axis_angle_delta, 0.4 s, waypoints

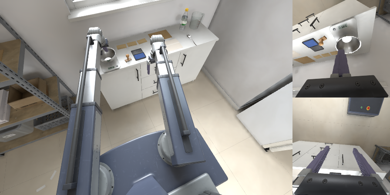R 562 -317 196, 0 0 -100, 0 100 0, 80. L 869 -52 225, 46 -13 -88, 26 97 -1, 0. Camera 22 -26 879, 46 -19 -87, -39 -92 0

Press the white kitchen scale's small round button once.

right position: 0.0 0.0 0.0
left position: 1.2 -4.8 1.3; rotation: -0.11 -0.90 -0.42 6.6; gripper: 0.1
